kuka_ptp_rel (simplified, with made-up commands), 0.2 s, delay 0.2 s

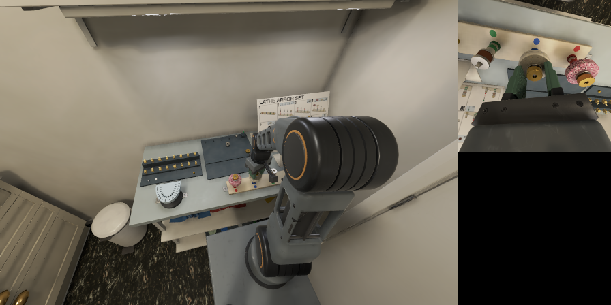R joints 12 3 134 0 42 149, 362 -63 99, 0 0 -100, -33 95 0, 34. Torso joints 488. Base. Camera 16 147 664, 65 -16 -75, -24 -97 0

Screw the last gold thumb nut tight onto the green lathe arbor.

PTP_REL {A1 0.01, A2 0.00, A3 0.02, A4 0.05, A5 -0.02, A6 -20.45}
